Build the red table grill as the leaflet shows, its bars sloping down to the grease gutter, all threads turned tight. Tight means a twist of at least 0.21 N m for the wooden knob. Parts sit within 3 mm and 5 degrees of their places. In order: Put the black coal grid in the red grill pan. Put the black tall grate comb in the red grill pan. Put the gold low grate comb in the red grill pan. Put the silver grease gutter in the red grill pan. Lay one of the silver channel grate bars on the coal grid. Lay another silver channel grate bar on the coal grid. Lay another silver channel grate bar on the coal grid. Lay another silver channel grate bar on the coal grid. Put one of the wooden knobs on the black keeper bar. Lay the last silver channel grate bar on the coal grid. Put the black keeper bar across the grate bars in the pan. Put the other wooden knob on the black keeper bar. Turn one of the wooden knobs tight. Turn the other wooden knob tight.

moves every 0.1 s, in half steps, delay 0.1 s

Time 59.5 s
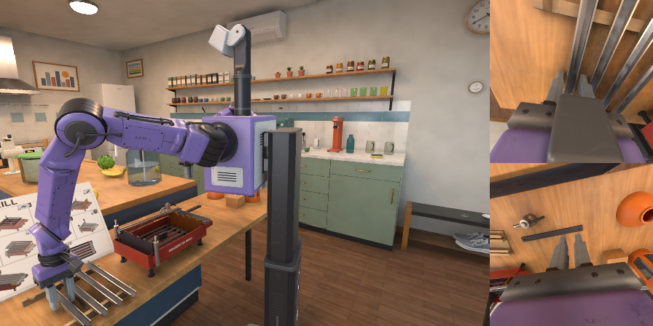C511 R417588594500600500553500585016e490492602 L372628400500600500554500584029e414502384

L500500500
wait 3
L500474500e511486489
L502446504500502500500e520464485
L513416523500512500500e529440488
L526402547498526500500e532424500
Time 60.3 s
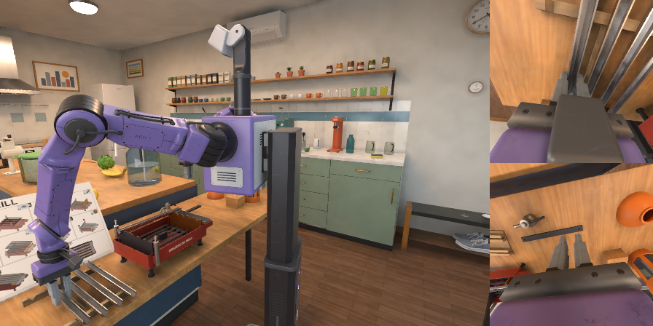C511 R417588594500600500553500585016e490492602 L372622400500600500555500583018e418496382

L537400574498540500500
L545406589498548500500
L548414595498552498500
L550416597500554498500e528444519
L550418597500554498500e528452517
